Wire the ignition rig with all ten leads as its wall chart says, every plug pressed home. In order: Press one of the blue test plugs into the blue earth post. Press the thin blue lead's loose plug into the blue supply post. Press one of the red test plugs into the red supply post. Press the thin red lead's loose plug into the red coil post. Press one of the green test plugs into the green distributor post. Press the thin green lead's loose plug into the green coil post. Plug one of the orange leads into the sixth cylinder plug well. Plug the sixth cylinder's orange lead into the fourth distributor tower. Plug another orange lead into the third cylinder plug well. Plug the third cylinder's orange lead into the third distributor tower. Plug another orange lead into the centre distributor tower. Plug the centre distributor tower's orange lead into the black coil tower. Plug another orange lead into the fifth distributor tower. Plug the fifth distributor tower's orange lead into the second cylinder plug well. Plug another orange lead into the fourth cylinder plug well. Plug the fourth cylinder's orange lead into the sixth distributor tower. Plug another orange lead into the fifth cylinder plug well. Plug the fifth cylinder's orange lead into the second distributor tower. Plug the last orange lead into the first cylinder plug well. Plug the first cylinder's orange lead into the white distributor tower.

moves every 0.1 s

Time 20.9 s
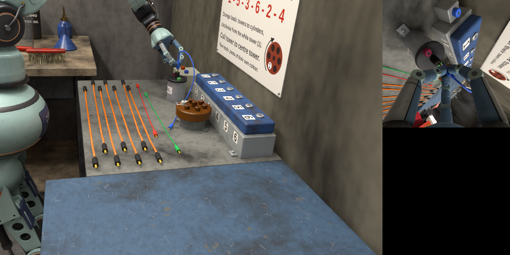C525 R493602608559568456547427451006t500492645i512505645m489505645e415505581

hold
R500501501
Rm510499496
R500500500
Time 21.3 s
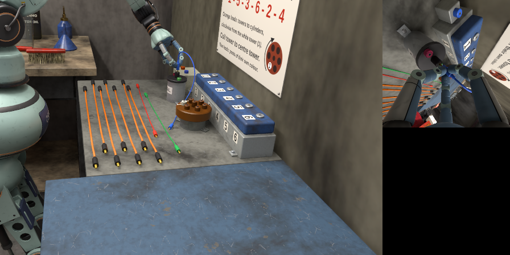C525 R493603608559568456547427451006t500492645i512505645m489505645e415506581

hold
Rt500501499i490498495
R500503500
R500506500
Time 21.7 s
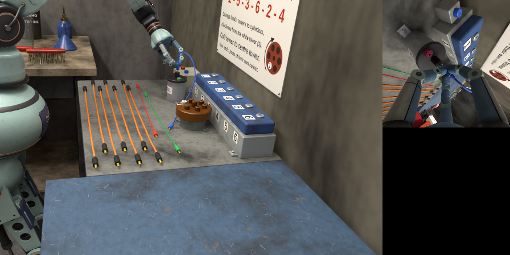C525 R493603608559568456547427451006t500492645i512505645m489505646e415506581

R501507500m511498495
R501504500501500501500
R501501500505500506500
R502498498509500512500
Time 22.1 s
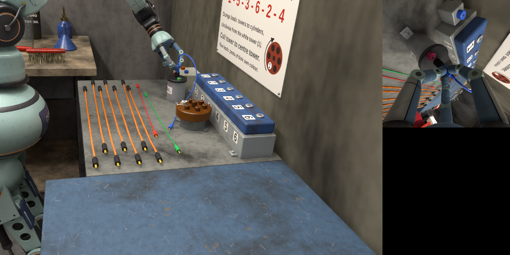C525 R493605608557569457548429450006t500492644i511505645m489505646e416506580

R504497497511500516500t500503499i492497497m508497496
R505497497511500516500
R505498497511500515500i492497496
R505498497511500515500m509497496
